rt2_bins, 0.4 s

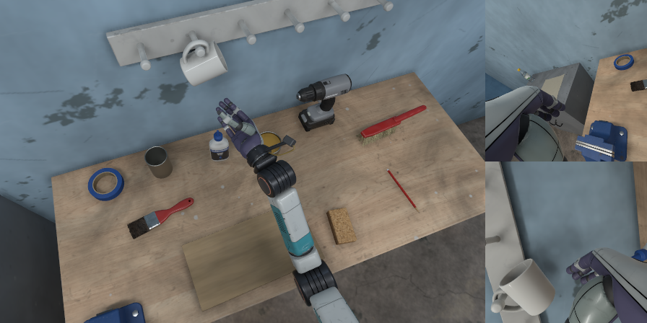R 589 -643 365, 86 -9 51, 29 -72 -62, 92, tips 15 -6 122, 21 100 120, 4 102 123, -13 102 119, -28 99 100. L 515 -70 410, 0 0 -100, -100 0 0, 93, tips 15 10 122, 21 -103 119, 4 -105 123, -13 -106 119, -28 -101 98. Camera 364 -233 998, 17 -41 -89, -91 -42 2

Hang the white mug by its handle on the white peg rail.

0 116 140 124 128 128 128 2 128 128 128 128 128 128 128 128 128 128 128 128 128 128 128 128 128 128 128 128 128 0 128 128 128 128 128 128 128 128 128 128 128 128 128 128 128
